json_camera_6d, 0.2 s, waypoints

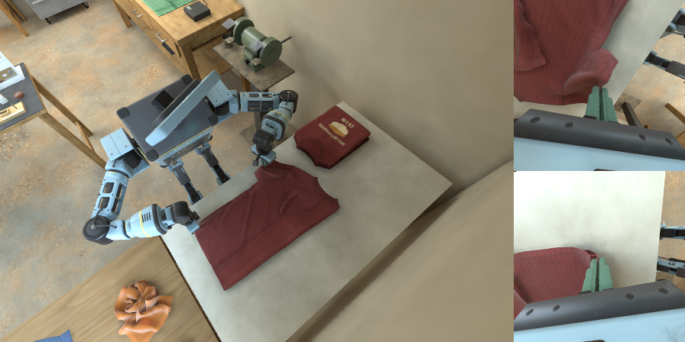R -294 264 1205, 6 47 88, -63 -66 40, 2. L 38 -40 1266, 5 46 89, -77 -55 33, 3. Base. Camera 1215, -7 -48 -88
{"right": {"position": [-0.294, 0.264, 1.205], "rotation": [-0.772, 0.581, -0.255, -0.632, -0.665, 0.399], "gripper": 0.002}, "left": {"position": [0.038, -0.040, 1.266], "rotation": [-0.638, 0.698, -0.325, -0.768, -0.548, 0.332], "gripper": 0.003}, "base": [0.000, 0.000, 0.000]}

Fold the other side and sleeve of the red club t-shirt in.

{"right": {"position": [-0.291, 0.266, 1.197], "rotation": [-0.773, 0.580, -0.258, -0.633, -0.671, 0.387], "gripper": 0.000}, "left": {"position": [0.046, -0.035, 1.245], "rotation": [-0.678, 0.669, -0.306, -0.734, -0.587, 0.342], "gripper": 0.002}, "base": [0.000, 0.000, 0.000]}
